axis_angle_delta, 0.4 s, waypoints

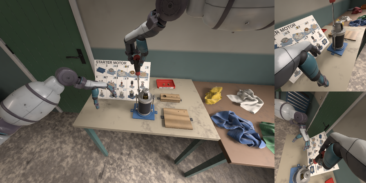R 642 54 387, 6 -1 -100, 54 84 3, 9, tips 14 38 152, 24 79 154, 9 56 79. L 618 245 126, -18 -25 -95, -81 58 0, 111, tips 21 8 153, 34 -123 155, 9 -124 154. Base. Camera 205 8 610, 73 7 -69, 9 -100 0

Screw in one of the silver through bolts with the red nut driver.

right position: -0.2 -0.2 -0.2; rotation: 0.02 0.03 1.00 34.8; gripper: 0.0; thumb: 1.1 4.1 -1.8; index: 0.7 -4.1 -1.9; middle: 0.0 0.0 0.0
left position: 0.0 0.0 0.0; rotation: 0.12 0.95 -0.28 0.1; gripper: 11.1; thumb: 0.0 -0.1 0.0; index: 0.0 0.0 0.0; middle: 0.0 0.0 0.0
base: 0.0 0.0 0.0
